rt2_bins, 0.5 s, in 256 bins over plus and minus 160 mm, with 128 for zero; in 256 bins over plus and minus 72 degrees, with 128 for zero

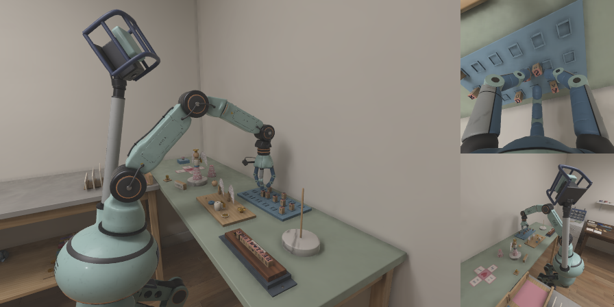R 542 -35 71, -1 0 -100, 75 67 -1, 28, tips 0 -22 146, 19 11 147, -19 11 146. Base. Camera -83 -887 458, 46 86 -22, 88 -47 -2

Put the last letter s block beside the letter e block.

0 128 129 107 128 128 128 205 128 128 128 128 128 128 128 128 128 128 128 128
